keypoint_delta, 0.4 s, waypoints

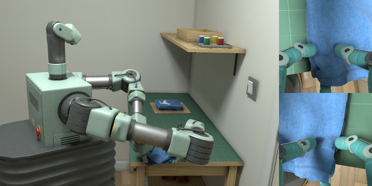R 176 639 1189, -26 77 58, 86 46 -23, 39, tips 0 -24 146, 21 12 147, -29 17 146. L 50 638 1182, 19 77 61, 82 -46 33, 33, tips 0 24 146, 20 -12 147, -23 -13 147. Base. Camera 672, 1 28 96, 100 -3 0

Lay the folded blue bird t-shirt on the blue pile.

R500500500509505497492496502t500508500i493496500m501499501 L500500500487507495513493505t500492500i492505499m508505499 B500500500
